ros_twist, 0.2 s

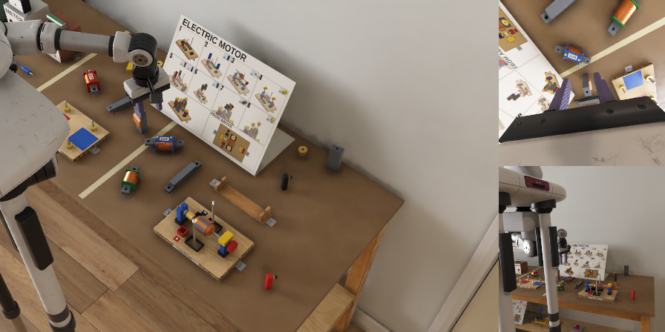R 652 56 967, 6 3 -100, -95 30 -5, 43. Base. Camera -203 -895 2277, 52 37 -77, 63 -78 5

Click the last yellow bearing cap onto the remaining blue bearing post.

twist: {linear: {x: 0.150, y: 0.240, z: 0.005}, angular: {x: 0.10, y: -0.08, z: -0.62}}
gripper: {position: 0.043}
cmd_vel: {linear: {x: 0.000, y: 0.000}, angular: {z: 0.00}}
